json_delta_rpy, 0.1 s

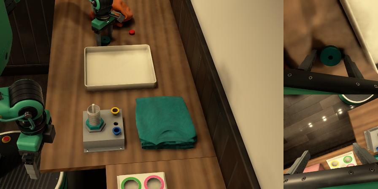R 464 -454 267, 0 0 -100, 0 100 0, 110. L 471 373 16, 0 0 -100, -49 -87 0, 70. Base. Camera 758 -985 1077, -5 69 -72, 99 11 3

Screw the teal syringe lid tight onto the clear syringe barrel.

{}
